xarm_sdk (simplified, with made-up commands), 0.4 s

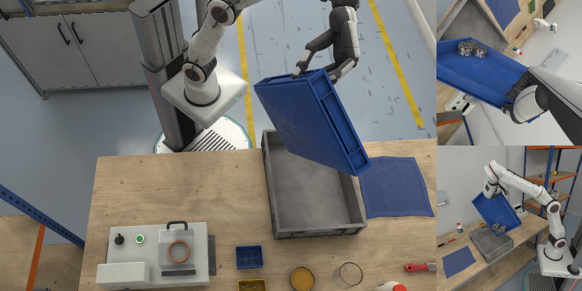R 559 -88 548, -23 -90 -38, 82 2 -56, 0, tips 23 51 175, 29 70 178, 6 71 176, -18 71 174, -37 75 154. Camera 811 -653 1246, -35 35 -87, 74 67 -3
arm.set_servo_cartesian([558.7, -87.6, 548.3, -123.6, 47.3, 139.5])
arm.set_gripper_position(0)
arm.move_thumb(22.9, 51.2, 175.2)
arm.move_index(28.9, 69.7, 177.8)
arm.move_middle(6.3, 71.1, 176.2)
arm.move_ring(-18.4, 71.0, 173.5)
arm.move_little(-37.2, 74.9, 154.5)

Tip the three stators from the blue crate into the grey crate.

arm.set_servo_cartesian([568.0, -75.9, 550.3, -123.8, 47.6, 139.3])
arm.move_thumb(22.9, 81.1, 162.2)
arm.move_index(27.3, 45.6, 167.1)
arm.move_middle(6.8, 64.4, 173.4)
arm.move_ring(-16.9, 65.2, 170.3)
arm.move_little(-38.1, 74.9, 154.3)
